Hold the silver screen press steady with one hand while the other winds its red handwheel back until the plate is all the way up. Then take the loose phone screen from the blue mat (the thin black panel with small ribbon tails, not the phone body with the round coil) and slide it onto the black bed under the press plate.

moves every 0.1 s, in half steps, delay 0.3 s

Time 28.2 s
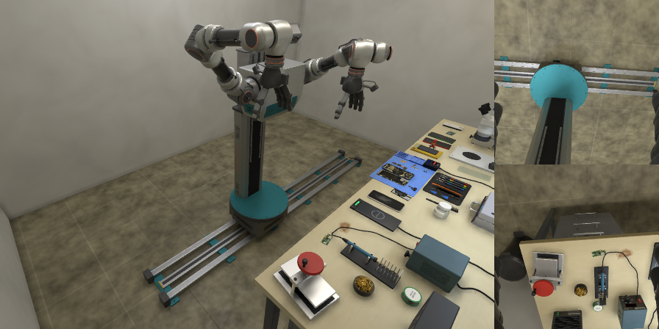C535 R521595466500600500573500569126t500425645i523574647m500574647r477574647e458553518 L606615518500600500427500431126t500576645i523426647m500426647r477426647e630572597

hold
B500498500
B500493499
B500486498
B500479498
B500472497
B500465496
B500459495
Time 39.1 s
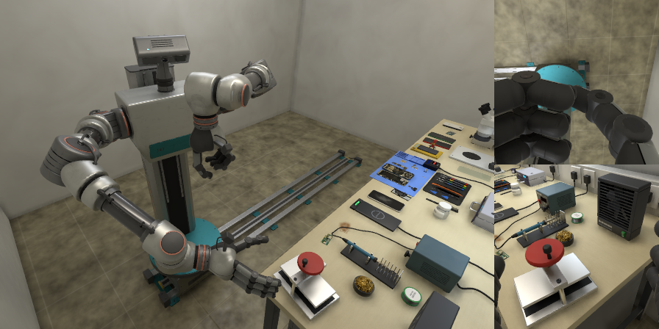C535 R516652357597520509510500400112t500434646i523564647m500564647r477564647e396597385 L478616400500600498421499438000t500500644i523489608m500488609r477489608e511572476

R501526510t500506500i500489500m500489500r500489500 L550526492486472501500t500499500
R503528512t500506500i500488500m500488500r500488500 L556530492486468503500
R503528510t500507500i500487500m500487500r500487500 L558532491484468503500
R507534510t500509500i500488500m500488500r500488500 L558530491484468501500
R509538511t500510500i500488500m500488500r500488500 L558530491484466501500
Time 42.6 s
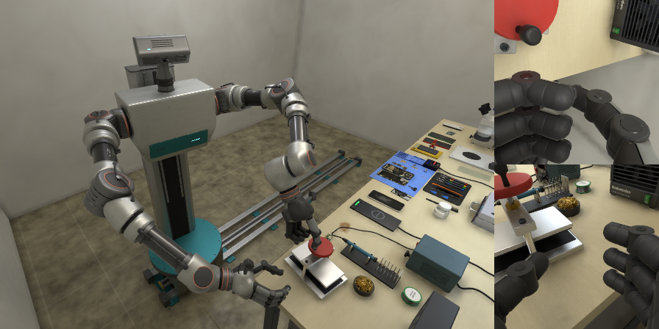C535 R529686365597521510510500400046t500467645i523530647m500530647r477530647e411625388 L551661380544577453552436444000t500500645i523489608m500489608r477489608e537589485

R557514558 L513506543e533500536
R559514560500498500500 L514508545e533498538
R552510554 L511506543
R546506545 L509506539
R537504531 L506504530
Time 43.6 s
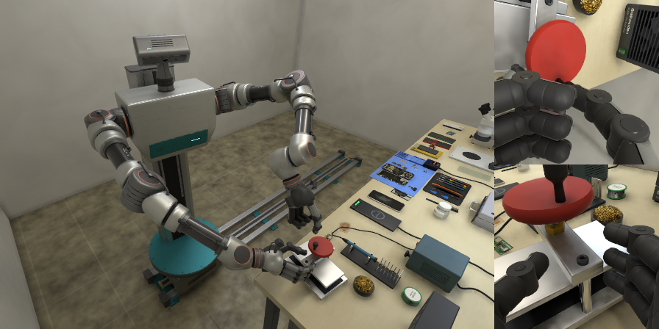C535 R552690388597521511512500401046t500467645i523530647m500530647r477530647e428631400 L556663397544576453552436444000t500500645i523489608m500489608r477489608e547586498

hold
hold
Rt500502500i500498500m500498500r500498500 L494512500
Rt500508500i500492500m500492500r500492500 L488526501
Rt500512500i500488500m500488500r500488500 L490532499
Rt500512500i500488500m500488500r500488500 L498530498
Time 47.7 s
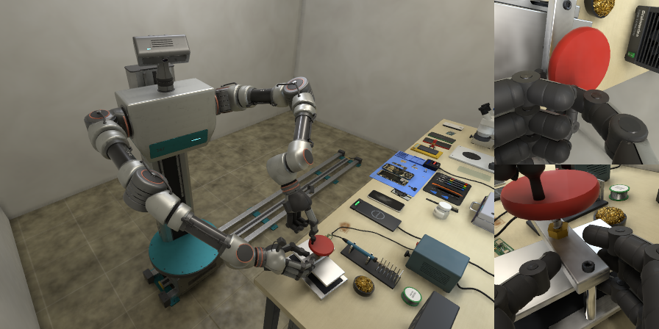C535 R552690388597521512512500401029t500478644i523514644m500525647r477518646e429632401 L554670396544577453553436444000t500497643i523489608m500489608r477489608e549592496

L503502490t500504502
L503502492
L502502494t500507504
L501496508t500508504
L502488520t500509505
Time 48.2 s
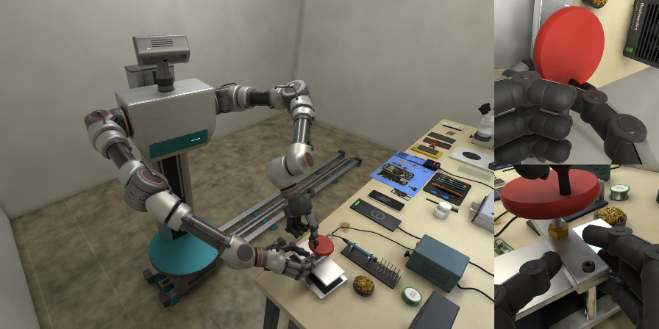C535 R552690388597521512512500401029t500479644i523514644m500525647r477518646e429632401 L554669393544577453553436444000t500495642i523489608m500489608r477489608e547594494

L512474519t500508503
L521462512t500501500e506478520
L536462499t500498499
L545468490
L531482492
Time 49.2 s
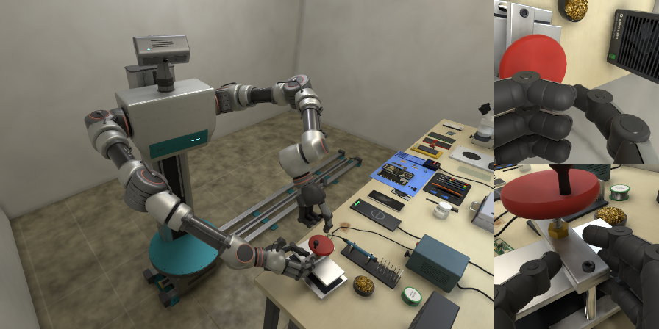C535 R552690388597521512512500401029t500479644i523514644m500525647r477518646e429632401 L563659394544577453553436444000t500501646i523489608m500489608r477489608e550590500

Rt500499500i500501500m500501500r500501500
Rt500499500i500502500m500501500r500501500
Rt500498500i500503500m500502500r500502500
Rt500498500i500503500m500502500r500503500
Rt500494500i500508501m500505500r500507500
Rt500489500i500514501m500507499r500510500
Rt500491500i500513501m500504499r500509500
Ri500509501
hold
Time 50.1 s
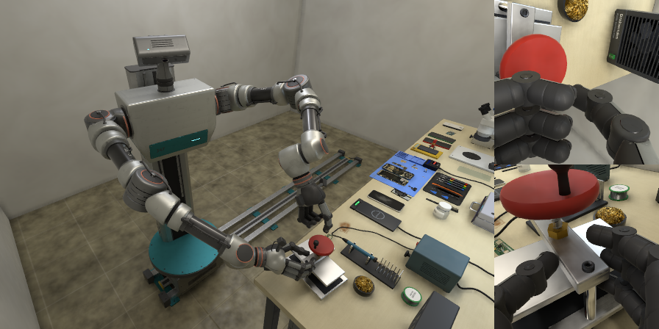C535 R552690388597521512512500401039t500474644i523520645m500530648r477524646e429632401 L563659395544577453552436444000t500501646i523489608m500489608r477489608e550590500

Ri500502501
hold
Ri500501500
Re508492505
hold
R496498498 L498496504
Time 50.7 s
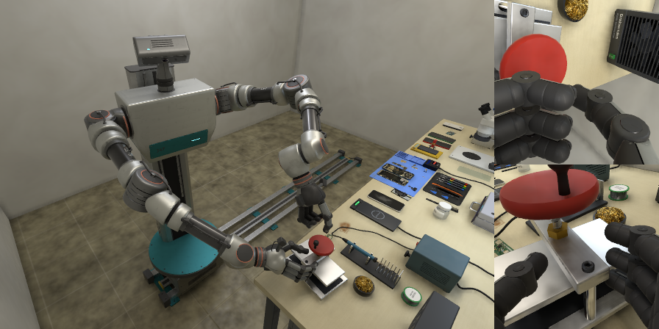C535 R552690388597521511512500401049t500466644i523532646m500533647r477531646e429632401 L563659395544577453552436444000t500501646i523489608m500489608r477489608e550590500

R490498495 L493490509
R481496489 L488486521500504500500
R475494488 L487484535500508500500
R469492486502502500500 L486484555500510500500
R465490489504506500500e466482473 L483486570500514500500
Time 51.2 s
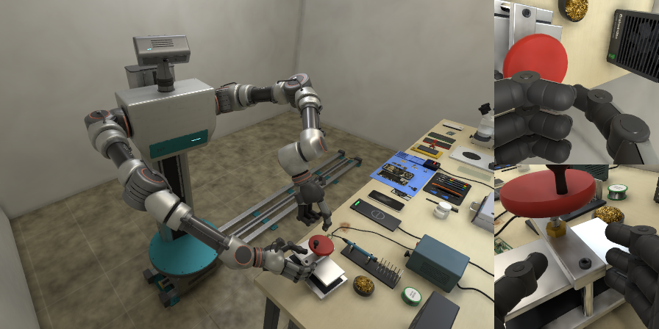C535 R550689387597521511512500401049t500466644i523532646m500533647r477531646e428630400 L561658397544576453552436444000t500501646i523489608m500489608r477489608e551588502

R465486495508510499500e455486469 L484490583500522502500
R468486501510514501500e443500466 L487494595502526502500
R472482506514520501500e435524467 L488494601502526500500
R477482512516524501500e430556473 L488492599500526500500
R483486513514520499500e439582487 L490492575500522502500
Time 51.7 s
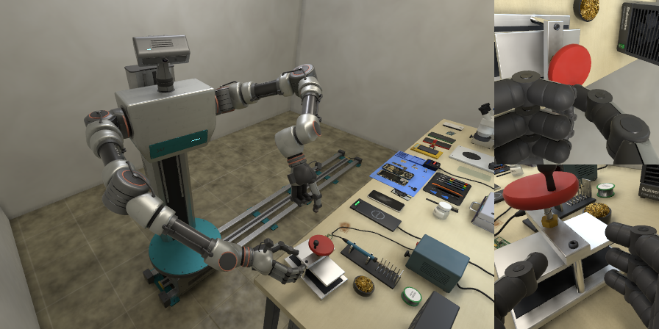C535 R540686384598521503501507400049t500466644i523532646m500533647r477531646e416627391 L557654420534576445540435435000t500501646i523489608m500489608r477489608e559584524

R489486513510512499500e454566496 L496494550502516502500
R493488511510508497500e484518497 L497496538502512500500
R492492507508510497500e498478494 L497494538502510500500
R492492505506514500500e502468494 L495492541500512502500
R489488509512520501500 L493486561500518502500
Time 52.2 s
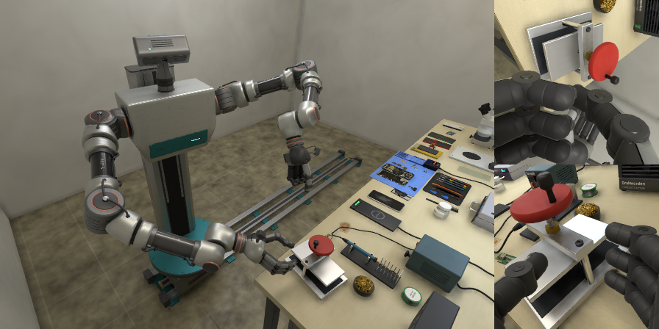C535 R537682387597522491486519403049t500466644i523532646m500533647r477531646e402640388 L554652437524576440528435429000t500501646i523489608m500489608r477489608e564587548

R485482515518526501500 L493476585500524500500
R481480518520532500500 L492472599500528500500e490550623
R479480518520532502500m500499500 L490470601500528500500
R481478516520532502500 L488470599500528500500
R481478516522532500500 L488472597502530500500
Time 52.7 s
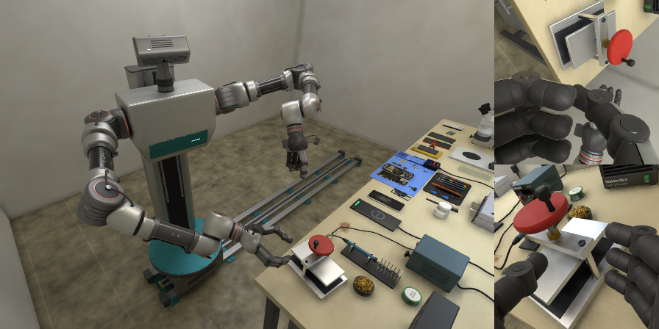C535 R533678390594525475468530410049t500466644i523532646m500533647r477531646e405627386 L552647455513576437515435425000t500501646i523489608m500489608r477489608e564596573

R481478518522532500500 L490472597502530502500
R483476519520532500500 L490472599500528502500
R484478521520532500500 L490472597500528500500
R482480522522532500500 L491474591502528500500e463566545
R479482520522532500500 L492478577502524502500
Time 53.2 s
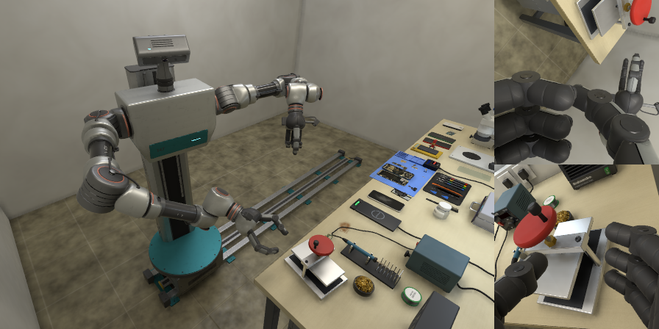C535 R526672395581535453441546434048t500466644i523532646m500532647r477531646e409618387 L548638486494576435493435424000t500501646i523489608m500489608r477489608e554618600

R479484520522532500500 L493482563502518502500
R479484520522532500500 L495486544502514500500
R479484520520532500500 L498490530502510500500
R479486520520532500500 L499496516
R479488520522532500500
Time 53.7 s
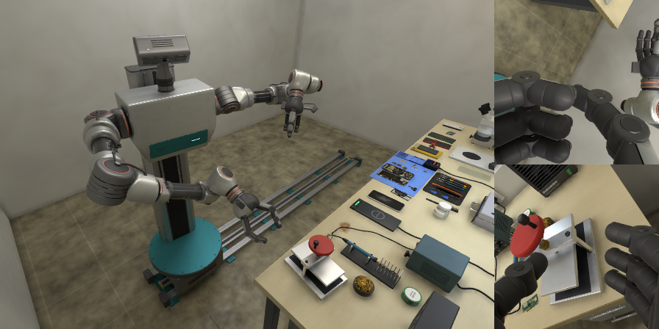C535 R520668399566546441426555461048t500466644i523532646m500532647r477531646e414615390 L546633503483576437479435427000t500501645i523489608m500489608r477489608e546632609

R477488520522532500500
R477488518520530500500
R477488518518530501500e519484513
R477488520518532501500e521482514
R477488520518534499500
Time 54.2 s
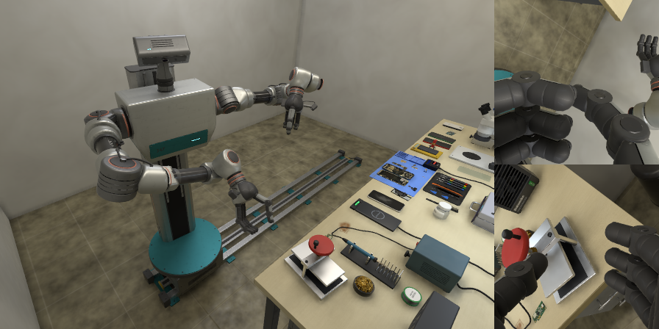C535 R512665405545560434419559499048t500466644i523532646m500532647r477531646e419614392 L546632505482577438478436427000t500501645i523489608m500489608r477489608e545632610

R477488518516534499500
R477490516514534499500
R475490518514534499500e519472517
R475490518512534499500e520446521
R477488518512534499500e516440521
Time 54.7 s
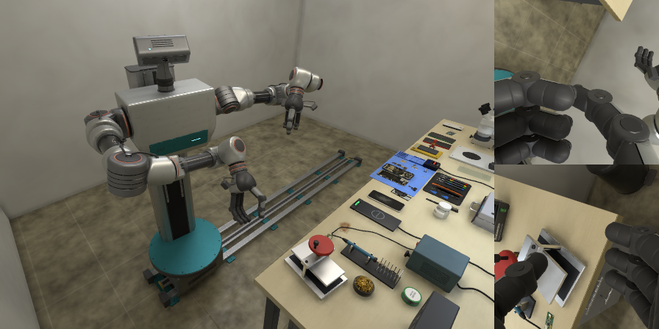C535 R505662410524570433425558533048t500466644i523532646m500532647r477531646e423613396 L546632505482577438478436427000t500501645i523489608m500489608r477489608e545632610

R477488518514536499500e514444521
R475490518514536499500e512442523
R475490518512534499500e508440523
R475488518512534499500e506440526
R475490518514534499500e502446524
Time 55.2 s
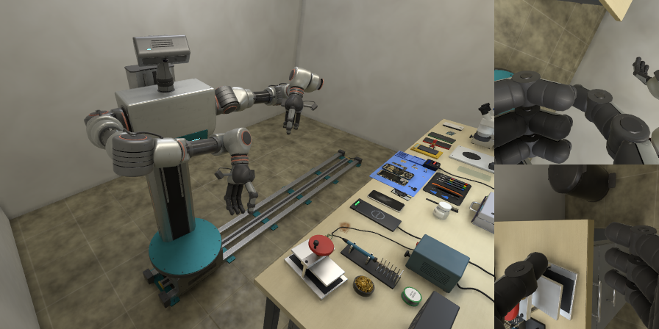C535 R498660415504578437443553562048t500466644i523532646m500532647r477531646e427598401 L546632505482577438478436427000t500501645i523489608m500489608r477489608e545632610

R477490516514534499500e499468514
R477488516514534499500e497470512
R477488516512534499500e495466512
R483494511508522499500e496480506
R494498504504508500500
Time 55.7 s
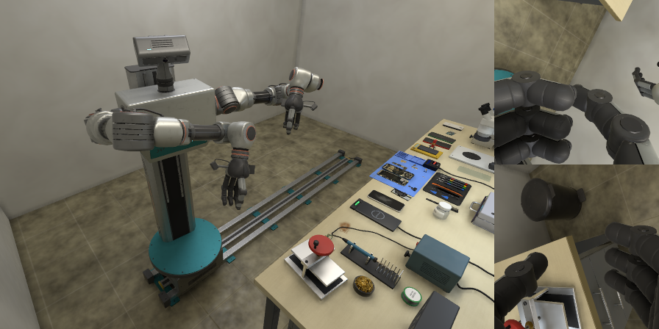C535 R491657420486585449468545583048t500466644i523532646m500532647r477531646e428585407 L546632505482577438478436427000t500501645i523489608m500489608r477489608e545633610

hold
hold
R489496507506516500500
R477490514510530499500
R475490516512534497500
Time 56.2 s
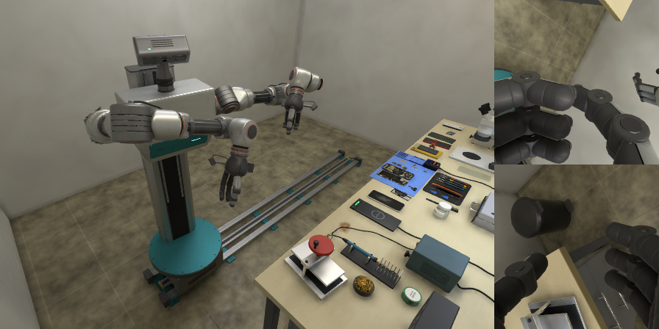C535 R489656421483586452474543587048t500466644i523532646m500532647r477531646e427582408 L546632505482577438478436427000t500501645i523489608m500489608r477489608e545632610

R475490516512534497500
R475490514512534499500
R475490514514534499500
R475490516514534499500e479492490
R475492514512532499500
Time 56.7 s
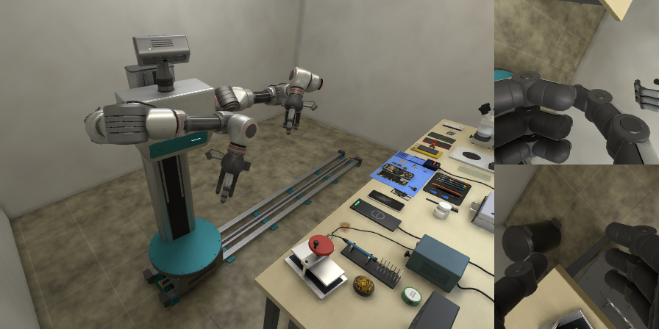C535 R482654426473591469503533594048t500466644i523532646m500532647r477531646e424582405 L546632505482577438478436427000t500501645i523489608m500489608r477489608e545632610

R481492512510526499500
R485494509508522499500
R489496507506516500500
R492496505504510500500
hold
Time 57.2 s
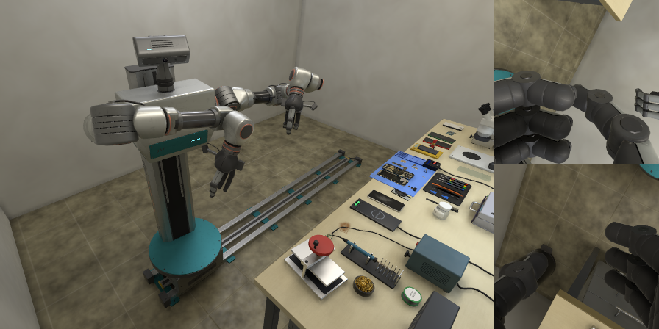C535 R476651430468594488531523592048t500466644i523532646m500532647r477531646e418580402 L546632505482577438478436427000t500501645i523489608m500489608r477489608e545633610

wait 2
Rt500506502i500509501m500509501r500509501
Rt500509500
Rt500510500i500509501m500509501r500509501
Rt500511499i500509500m500509500r500509500
Rt500511499i500509500m500509500r500509500
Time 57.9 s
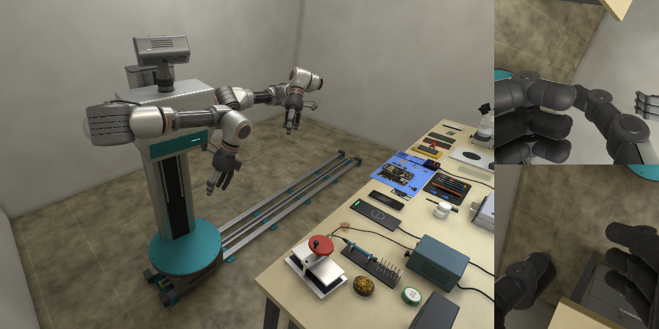C535 R475651430468594490534522592050t500468645i523536647m500536647r477535647e417580401 L546632505482577438478436427000t500501645i523489608m500489608r477489608e545633610

Rt500510499i500509500m500509500r500509500
Rt500510498i500509499m500509499r500509499
Rt500510497i500509499m500509499r500508499
Rt500510497m500508499r500507499
Rt500509498i500505500r500504500
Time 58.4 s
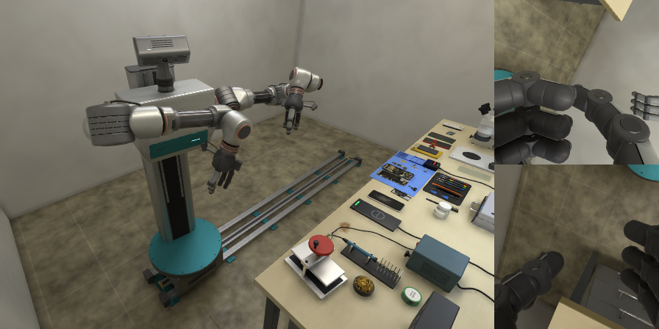C535 R475651430468594490534522592049t500483644i523549647m500549648r477549647e417580401 L546632505482577438478436427000t500501645i523489608m500489608r477489608e545633610

Rt500509498i500503500m500504500r500503500
Rt500509497i500503500m500503500r500502500
Rt500506498i500503500m500503500r500502500
Rt500504499i500503500m500503500r500502500 B500503504
Ri500503500m500503500r500502500 B499508510
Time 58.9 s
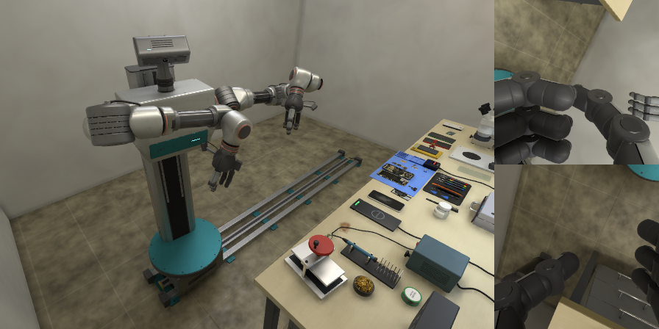C535 R475651430468594490534522592045t500495641i523558647m500559647r477557646e417580401 L546632505482577438478436427000t500501645i523489608m500489608r477489608e545633610

Ri500503500m500503500r500502500 B498514518
Rm500503500 B498520526
Ri500503500m500503500r500502500 B498526533
Rm500503500 B498531539
Ri500503500m500503500r500502500 B498536545
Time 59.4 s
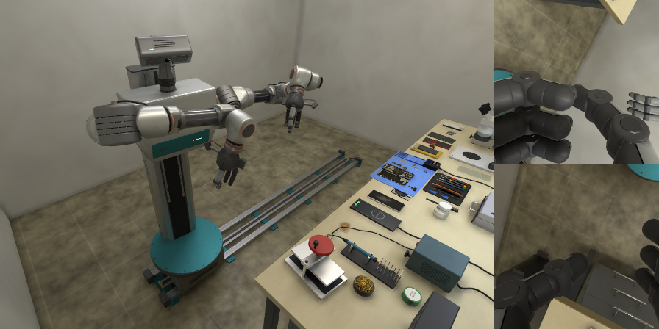C535 R484651438468594488529521593045t500500639i523562647m500563647r477559647e428580405 L550632515485577438482436425000t500501645i523489608m500489608r477489608e545632621

Ri500503500m500503500 B499542551
Rm500503500r500502501 B501548556
Ri500503500 B503553561
Rr500502500 B506557565
Rr500504500 B510560568
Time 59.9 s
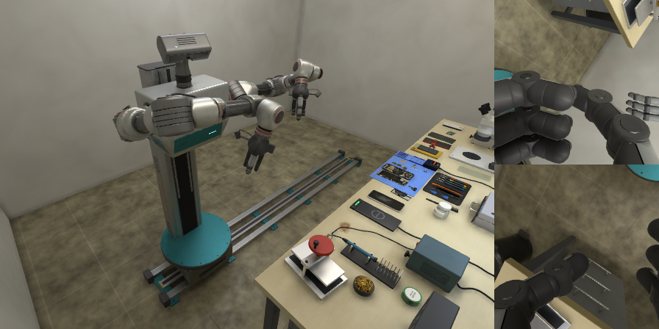C535 R515651466471594483512521597050t500501639i523567647m500568647r477562647e466580424 L566632555497577436496436423000t500501645i523489608m500489608r477489608e542633657

B514563571
Rr500503500 B517565574
Rr500503500 B521566576
B526565576
B530564576
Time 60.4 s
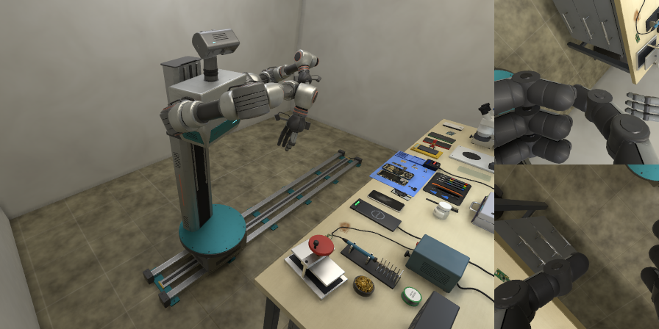C535 R554651509476594476488522597051t500501639i523569647m500569647r477566647e522580462 L583632608512577437514436425000t500501645i523489608m500489608r477489608e533633706

B533561576
B536557574
B538553572
B539549569
B538543566
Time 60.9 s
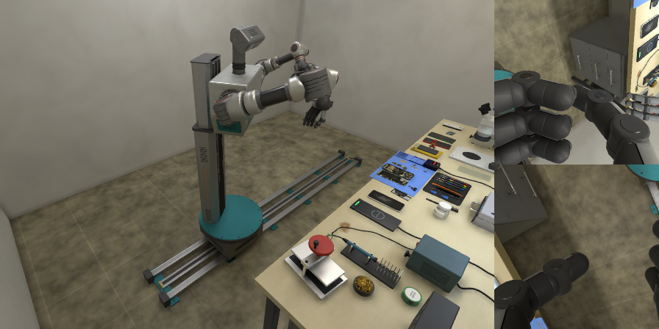C535 R594651568484594470460522589051t500501639i523569647m500569647r477569647e579580512 L593633670530577443536436432000t500501645i523489608m500489608r477489608e517633749

B537537562
L498498498 B536532557
B533528551
B530523545
B526518540
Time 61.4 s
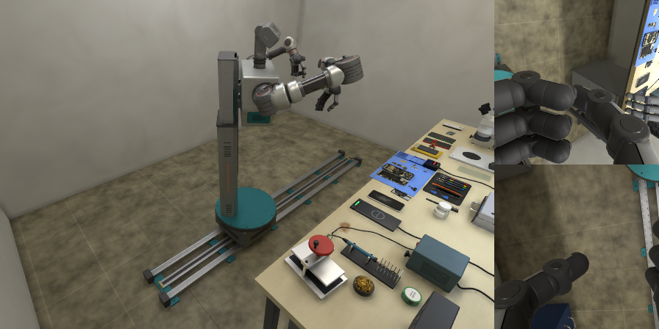C535 R620651620492594467439522576051t500501639i523569647m500569647r477569647e619580559 L593633718544576453552436444000t500501645i523489608m500489608r477489608e501633773

B522514533
B518510526
B513507519
B507504512
B503502505
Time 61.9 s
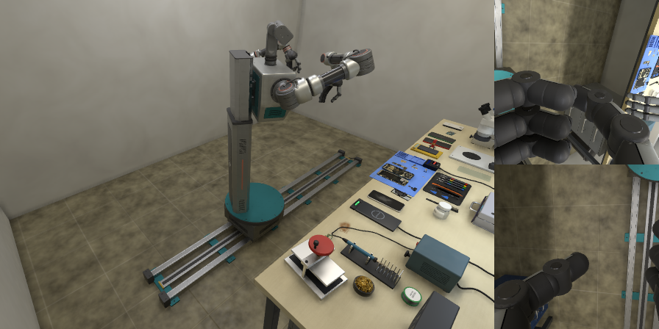C535 R632651650497594466428522566051t500501639i523569647m500569647r477569647e639580587 L589633743550577460560436453000t500501645i523489608m500489608r477489608e491633782

hold
hold
hold
hold
hold
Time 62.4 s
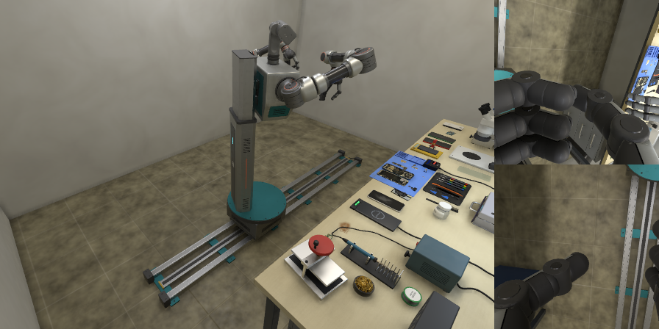C535 R633651655498594466426522563051t500501639i523569647m500569647r477569647e641580591 L588632747552577462561436454000t500501645i523489608m500489608r477489608e489633783

hold
hold
R505502492
R510504479
R517508465
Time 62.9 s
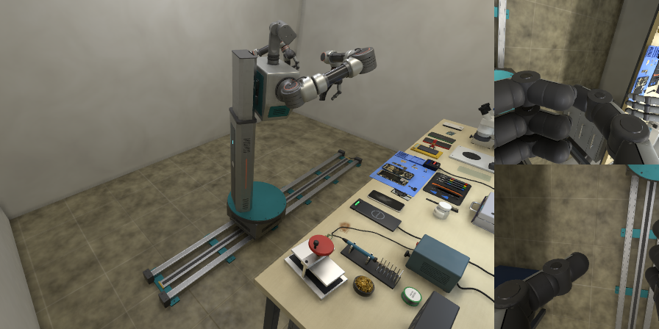C535 R633651655498594466426522563051t500501639i523569647m500569647r477569647e641580591 L588632747552577462562436454000t500501645i523489608m500489608r477489608e489633783

R526510450
R535512435
R542516422e510508423
R545518414e506508417
R547518410e503512413
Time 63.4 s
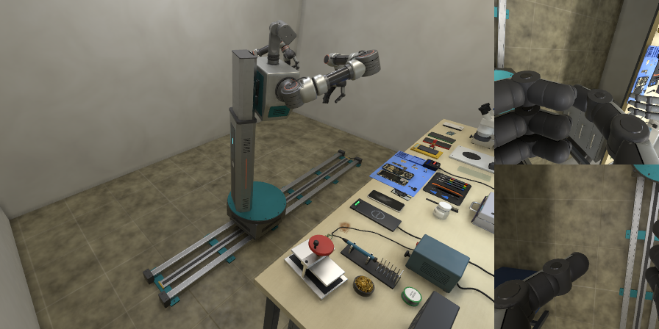C535 R641654642498594466426521563051t500501639i523569647m500569647r477569647e644582579 L588632747552577462561436454000t500501645i523489608m500489608r477489608e489633783

R547518410e499516414
R547518410e495518416
R547518410e492520418
R547518412e488520421
R547520410e484520423
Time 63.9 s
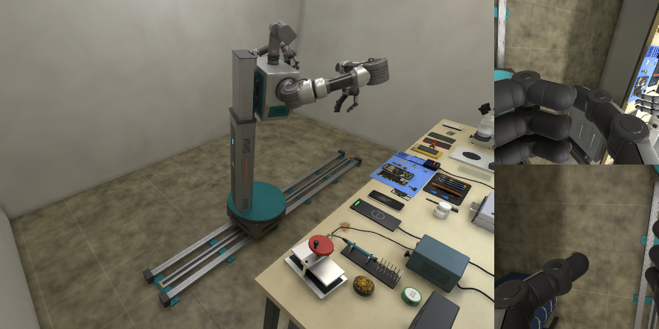C535 R652658619498594466426521563051t500501639i523569647m500569647r477569647e644586555 L588632747552577462561436454000t500501645i523489608m500489608r477489608e489633783

R547520410
R547518410
R549518410
R549518410
R547518410e474518444
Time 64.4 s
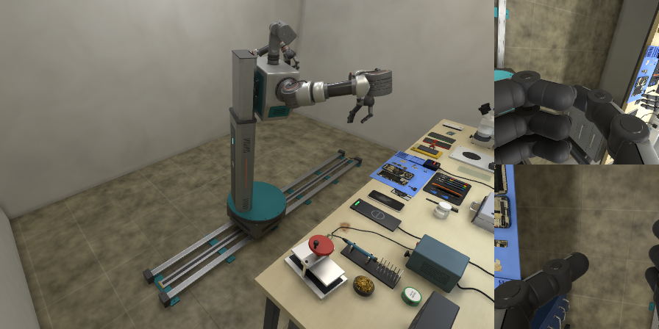C535 R667664591498594466426521563051t500501639i523569647m500569647r477569647e640593534 L588632747552577462561436454000t500501645i523489608m500489608r477489608e489633783

R547518410e474518450
R547518412e474520454
R547518412e477522460
R547518410500498498500e477518464
R549518410e480516470
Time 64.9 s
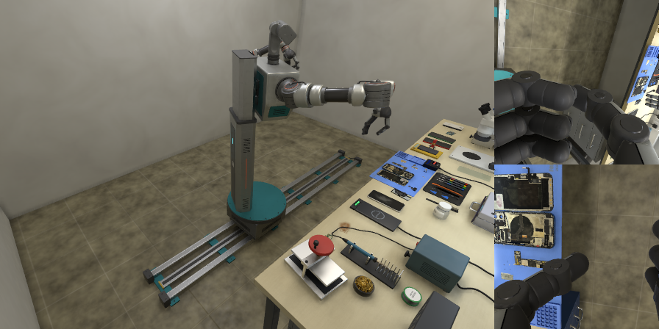C535 R680669566498594467426521563051t500501639i523569647m500569647r477569647e632599518 L588632747552577462561436454000t500501645i523489608m500489608r477489608e489633783

R549518412e484514477
R545518414
R544516420
R537512433
R530510447
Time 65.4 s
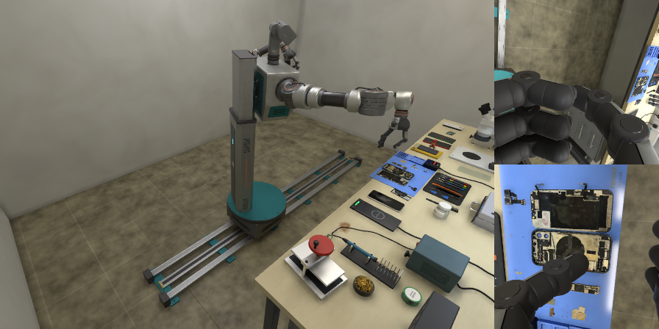C535 R693675541498594467425521563051t500501639i523569647m500569647r477569647e627604510 L588632747552577462561436454000t500501645i523489608m500489608r477489608e489633783

R521508462
R512504477
R507502489
hold
hold
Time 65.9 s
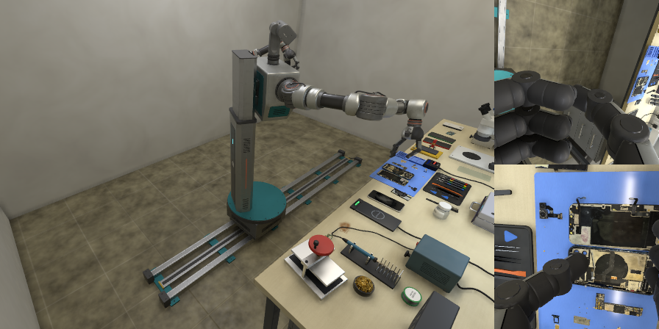C535 R699677530499594467425521563051t500501639i523569647m500569647r477569647e626607508 L588632747552577462562436454000t500501645i523489608m500489608r477489608e489633783

hold
R505508490
R514518477500502500500
R525532458
R535542441500502500500e515514513
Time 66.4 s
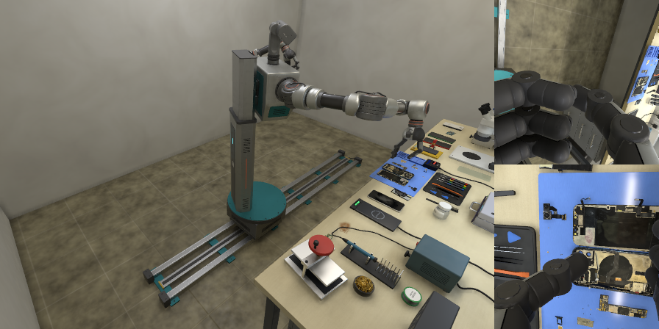C535 R700678529499594466425522563051t500501639i523569647m500569647r477569647e626607508 L588632747552577462561436454000t500501645i523489608m500489608r477489608e489633783

R541550433500504500500e518516519
R543554430e522522524
R539554435498502498500
R534548445498502498500
R523542462500502498500
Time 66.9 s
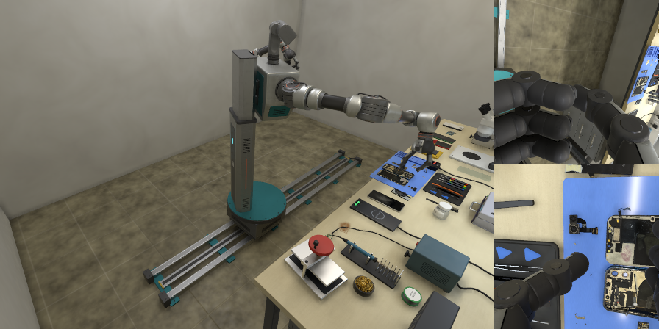C535 R710690513497594467427521565051t500501639i523569647m500569647r477569647e631612513 L588632747552577462562436454000t500501645i523489608m500489608r477489608e489632783

R512536479
R505528492
R502520498
R500514500
R500512500
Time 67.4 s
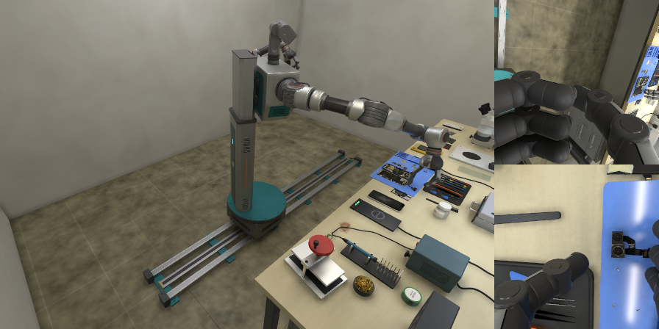C535 R715701503497594467428521566051t500501639i523569647m500569647r477569647e635619519 L588632747552577462562436454000t500501645i523489608m500489608r477489608e489632783

hold
hold
hold
hold
hold
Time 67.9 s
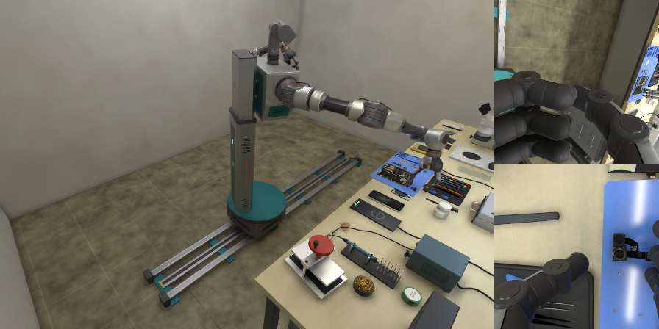C535 R715701503497595468428520566051t500501639i523569647m500569647r477569647e635620519 L588632747552577462561436454000t500501645i523489608m500489608r477489608e489632783

hold
hold
hold
hold
R500508500
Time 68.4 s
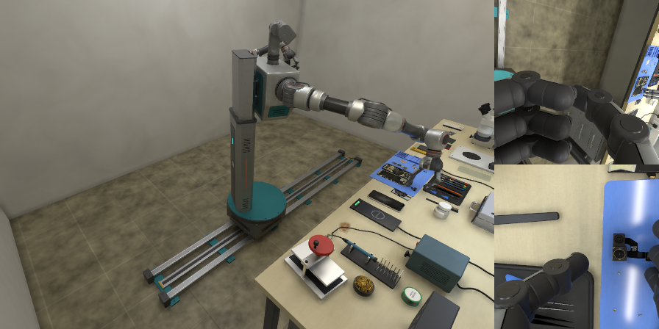C535 R715701503497595468428520566051t500501639i523569647m500569647r477569647e635620519 L588632747552577462561436454000t500501645i523489608m500489608r477489608e489632783

R500506502
R498502502
R494502506
R491500511
R487500515
R483502517
R481502518
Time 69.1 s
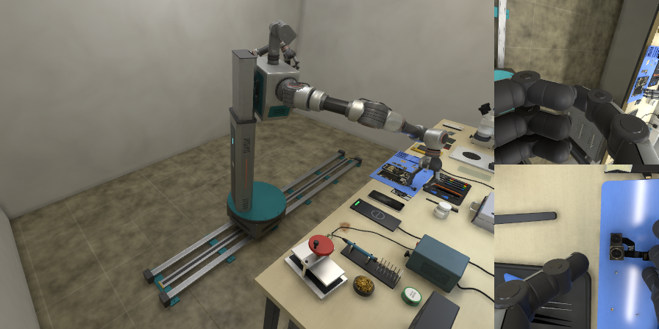C535 R714701505497594467428521566051t500501640i523569647m500569647r477566648e634619517 L588632747552577462561436454000t500501645i523489608m500489608r477489608e489632783

R481502518
R481502520
R481502520
R481502518
R481502520e493492492
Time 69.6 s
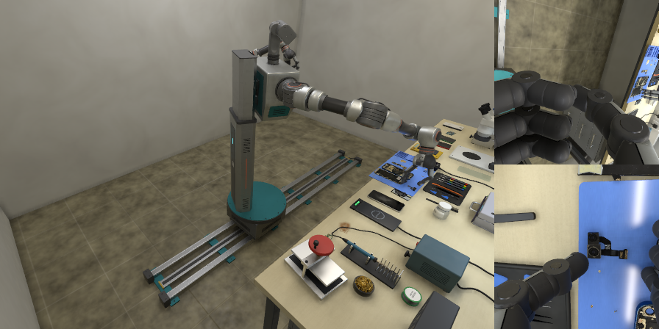C535 R709701510498594467428522566051t500501640i523569647m500569647r477566648e631617513 L588632747552577462561436454000t500501645i523489608m500489608r477489608e489632783

R481502520e496490494
R481502520
R481502518
R481502518
R485502515
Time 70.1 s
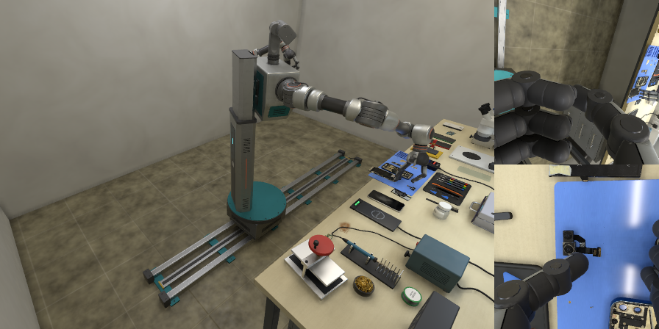C535 R704701515498594467428522566051t500500640i523569647m500569647r477565648e629615511 L588632747552577462562436454000t500501645i523489608m500489608r477489608e489632783

R489498513
R493490509
R494480506498500498500
R483472519495498490500
R469470537493498485500
